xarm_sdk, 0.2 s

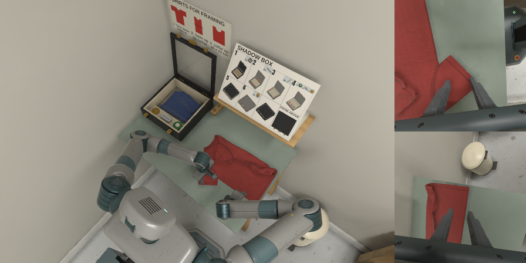R 466 -103 100, 57 -2 -82, -82 3 -57, 38. L 460 134 20, 0 1 -100, -100 4 0, 52. Base. Camera 61 -284 1565, 35 36 -87, 61 -79 -9
right.set_servo_cartesian([465.8, -102.7, 100.0, -145.4, -0.1, -92.0])
right.set_gripper_position(250)
left.set_servo_cartesian([459.7, 134.3, 19.8, -179.9, 0.3, -92.0])
left.set_gripper_position(347)
base.move(0.0, 0.0, 0.0)

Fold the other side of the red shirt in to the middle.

right.set_servo_cartesian([465.9, -102.8, 99.9, -145.4, -0.1, -92.0])
left.set_servo_cartesian([459.7, 134.3, 16.9, -179.9, 0.3, -92.0])
base.move(0.0, -0.1, 0.0)
